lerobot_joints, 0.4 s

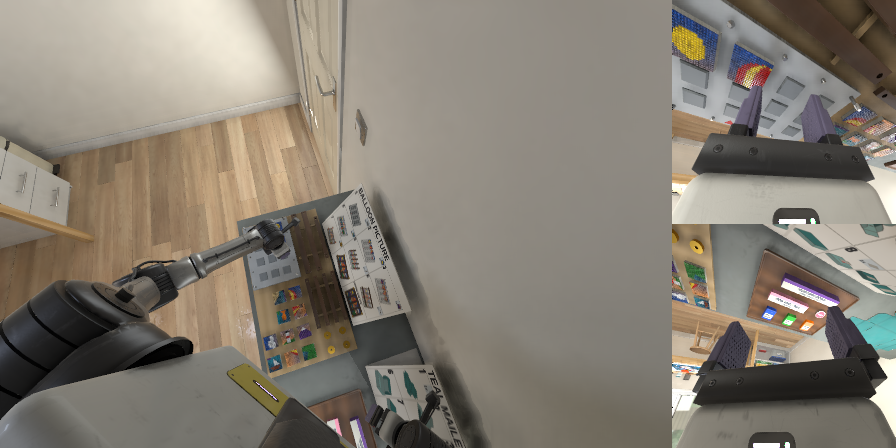R joints -48 -5 0 142 0 -106 1, 75 -210 1077, -20 7 -98, -7 -100 -6, 94. L joints -9 34 -23 90 28 -69 1, 297 345 893, 0 0 -100, -33 -94 0, 50. Torso joints 671. Base. Camera 207 31 1794, 30 20 -93, 56 -83 0
{"right_j1.pos": -48.0, "right_j2.pos": -4.6, "right_j3.pos": -0.1, "right_j4.pos": 141.8, "right_j5.pos": 0.4, "right_j6.pos": -105.7, "right_j7.pos": 0.6, "right_grip.pos": 100, "left_j1.pos": -9.4, "left_j2.pos": 33.5, "left_j3.pos": -22.6, "left_j4.pos": 89.9, "left_j5.pos": 28.2, "left_j6.pos": -68.7, "left_j7.pos": 0.6, "left_grip.pos": 54, "t1.pos": 671.2, "forward.pos": 0.0, "left.pos": 0.0, "turn_left.pos": 0.0}

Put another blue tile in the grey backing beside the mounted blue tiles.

{"right_j1.pos": -48.0, "right_j2.pos": -4.6, "right_j3.pos": -0.2, "right_j4.pos": 141.8, "right_j5.pos": 0.3, "right_j6.pos": -105.7, "right_j7.pos": 0.6, "right_grip.pos": 100, "left_j1.pos": -23.1, "left_j2.pos": 13.7, "left_j3.pos": -11.7, "left_j4.pos": 100.5, "left_j5.pos": 8.1, "left_j6.pos": -74.9, "left_j7.pos": 46.1, "left_grip.pos": 54, "t1.pos": 671.2, "forward.pos": -0.1, "left.pos": -0.1, "turn_left.pos": 0.0}
